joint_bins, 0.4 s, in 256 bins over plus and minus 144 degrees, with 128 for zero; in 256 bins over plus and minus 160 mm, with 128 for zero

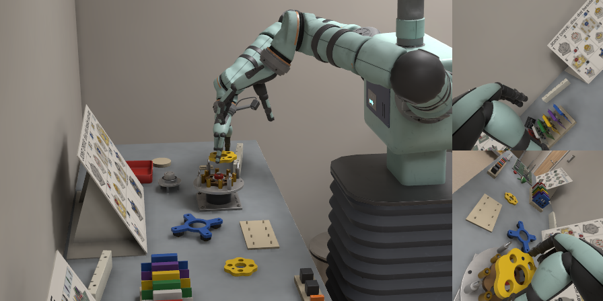R joints 71 83 -90 110 123 -35 -33, 432 -260 141, 0 0 -100, 43 90 0, 49, tips 13 -2 104, 13 81 106, 6 38 53. L joints 100 88 -70 126 111 -92 91, 437 240 404, 0 0 -100, -100 0 0, 81, tips 13 10 103, 18 -89 104, 3 -90 105. Torso joints 304. Base. Camera 643 1691 859, -11 -93 -34, -99 11 0

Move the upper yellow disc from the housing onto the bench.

120 139 131 134 136 128 115 107 128 128 128 128 128 128 128 128 128 128 128 128 128 128 128 128 255 128 128 128 128 128 128 128 128 128 128 128 128 128
